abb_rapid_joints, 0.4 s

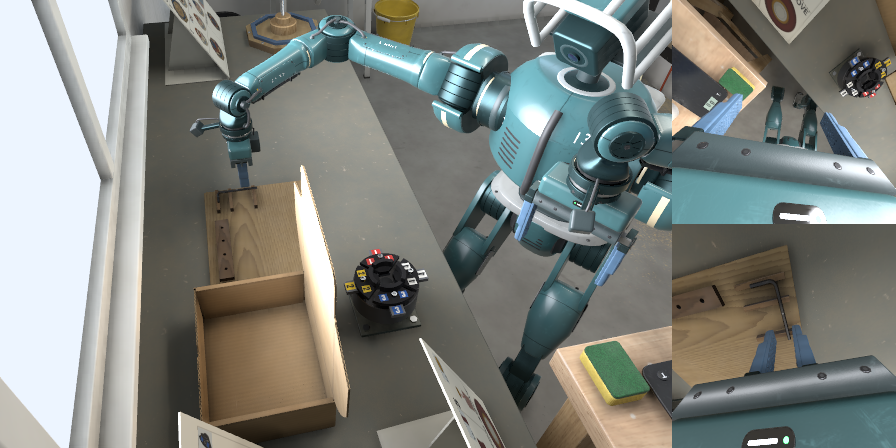R joints 117 79 -123 82 -83 84 36, 420 -540 62, 0 2 -100, -58 -82 -2, 24. L joints 139 35 -107 95 -50 100 -123, 401 150 323, 0 0 -100, 0 -100 0, 110. Torso joints 317. Base. Camera 985 250 878, -52 -47 -71, -68 74 2
T_ROB_R: MoveAbsJ [117.2,79.3,-122.9,82.2,-83.1,84.5,36.4], vmax, fine, tool0;
T_ROB_R: g_MoveTo 23.9;
T_ROB_L: MoveAbsJ [138.7,34.7,-106.8,94.6,-50.1,99.5,-122.5], vmax, fine, tool0;
T_ROB_L: g_MoveTo 110.0;
Set_torso [317.0];
Set_base [0.0,0.0,0.0];

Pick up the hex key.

T_ROB_R: MoveAbsJ [114.6,79.0,-123.5,81.3,-82.9,81.4,35.7], vmax, fine, tool0;
